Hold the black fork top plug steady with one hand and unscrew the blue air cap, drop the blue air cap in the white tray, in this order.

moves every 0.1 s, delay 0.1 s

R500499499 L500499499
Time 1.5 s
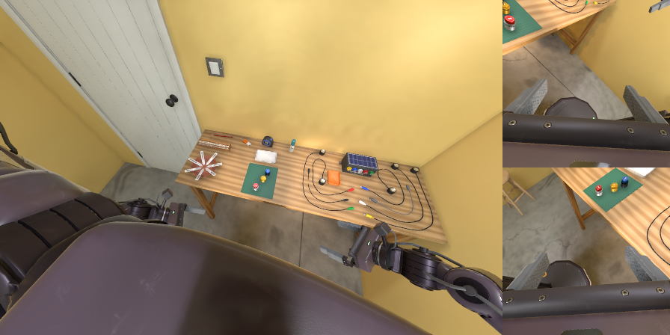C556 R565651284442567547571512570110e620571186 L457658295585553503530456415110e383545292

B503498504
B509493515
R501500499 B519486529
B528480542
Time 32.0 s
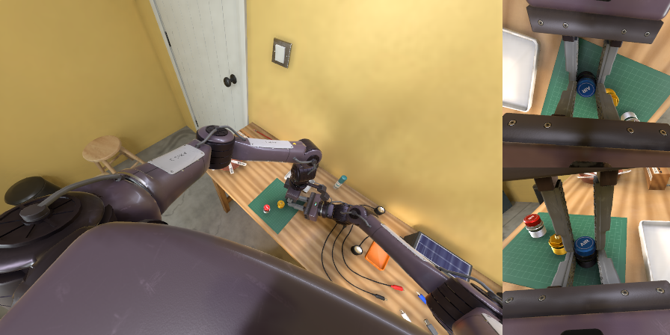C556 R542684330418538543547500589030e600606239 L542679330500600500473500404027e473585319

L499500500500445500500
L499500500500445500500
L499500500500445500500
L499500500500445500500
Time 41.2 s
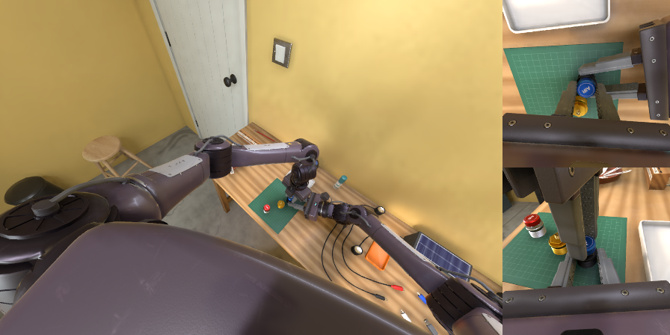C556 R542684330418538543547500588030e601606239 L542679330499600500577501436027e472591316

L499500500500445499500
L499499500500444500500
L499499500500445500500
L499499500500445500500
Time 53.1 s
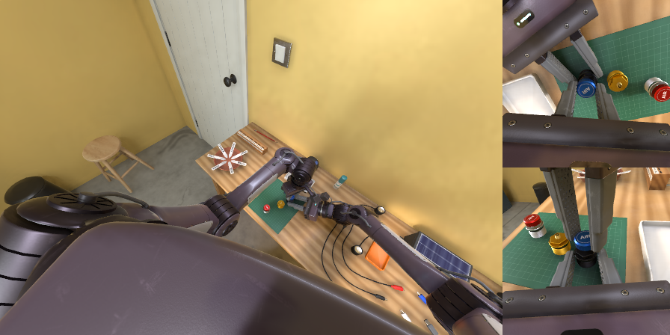C556 R542684330418538543547500588045e600607239 L542675330501600502409502460027e476616287

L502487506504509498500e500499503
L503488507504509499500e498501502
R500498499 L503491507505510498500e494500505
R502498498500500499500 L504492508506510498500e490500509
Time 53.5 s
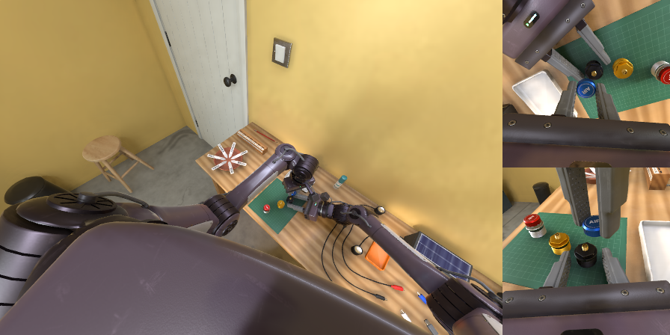C556 R542684329418538543547500589044e601606239 L544671333504600508404506474027e475616287

R505496496499500498500e507493500 L504494511507510498500e489498512
R508494494499500498500e511490498 L505495511507511498500e488496516
R512492493499500497500e511491495 L505497512507511498500
R513491492498500497500e511491494 L506498512507511498500
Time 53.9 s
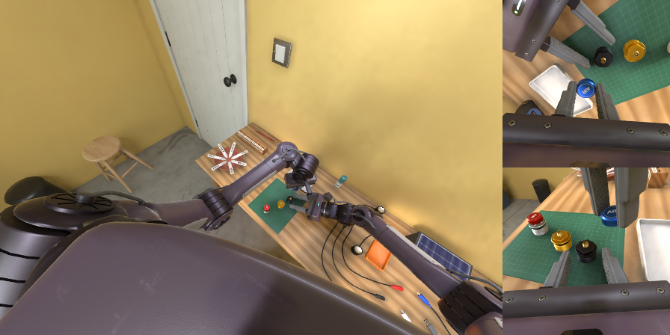C556 R546682327420542542547500589044e605603237 L547669339508598518401510490027e469615293

R514491491498500496500e511490493 L506499513508511498500
R514490491498500495500e512490493 L506501513509512498500
R514489491497500495500 L506503513509512498500
R515488490497500495500 L506505513510512499500
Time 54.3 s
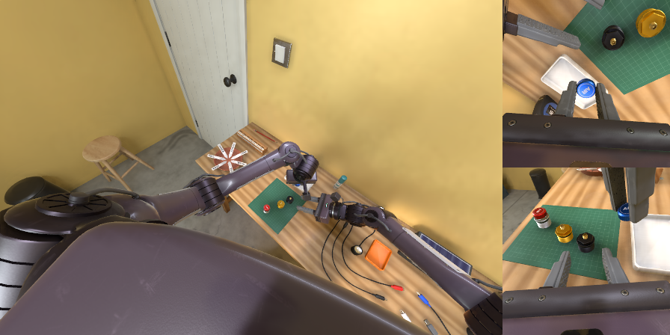C556 R552678324423549541547500588044e611598232 L550670345514595528401512509027e463611301

R516487490497500494500 L506506513510512500500
R516488490496499494500 L506507512511512500500
R516487490496499493500 L506508512512513500500
R516486490496500493500 L506509512512513500500
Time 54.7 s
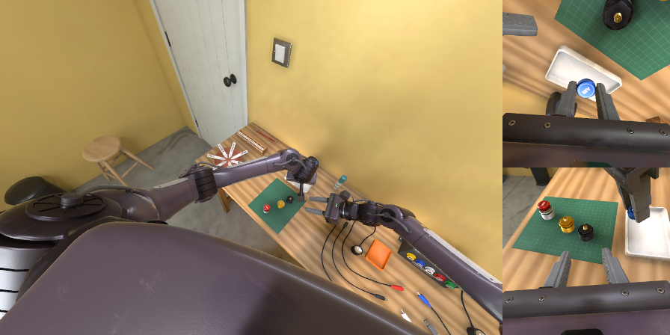C556 R560672320428558538546500589044e616591228 L553673351520589540405508530027e459606308

R515487490496500493500 L504509511511511500500
R514489492497500494500 L503509508510509500500
R509492494498500495500 L502506505508507501500
R505494496498500497500 L501503503505505501500
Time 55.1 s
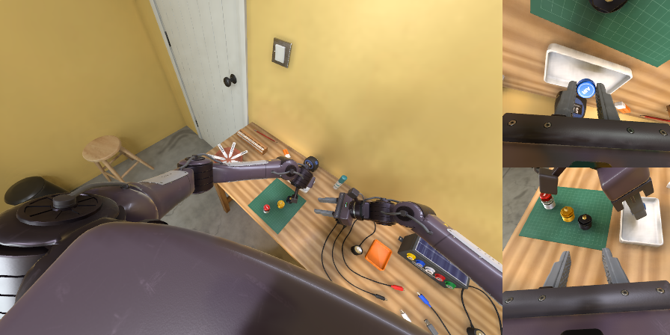C556 R567668317434566535547500588044e620586225 L555678355525583550410501544027e459602312

L500501501502502500500
R500499499
hold
hold
L499502501
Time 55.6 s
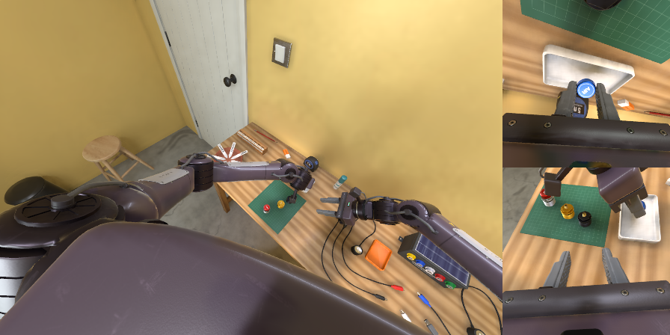C556 R567667316434567535547500588044e620585225 L555678355526582551411500545027e459602312

L500505502
L501508502
L501510502
L499507501
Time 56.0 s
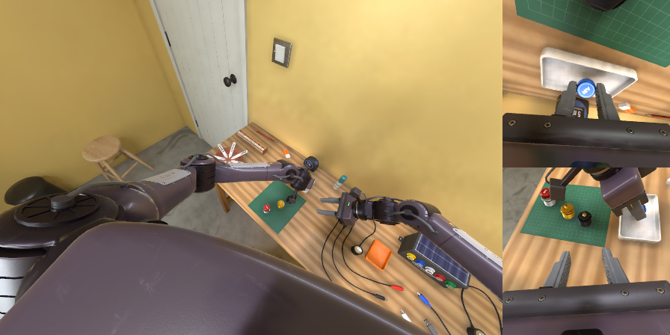C556 R567667316434567535547500588044e620585225 L556682357526582551411500545027e461602311

hold
hold
hold
L499499500500500500515
hold
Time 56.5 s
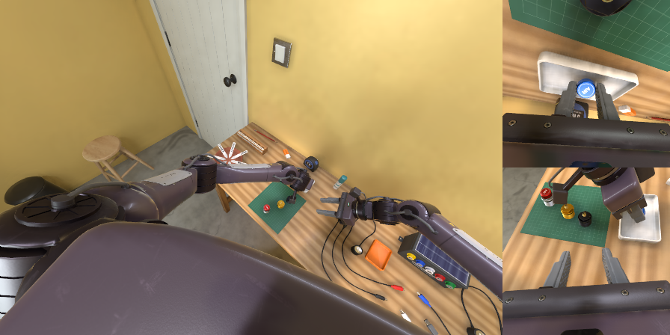C556 R567667316434567535547500588044e620585225 L556682357526582551411500545027e461602311

L499499499
hold
hold
hold
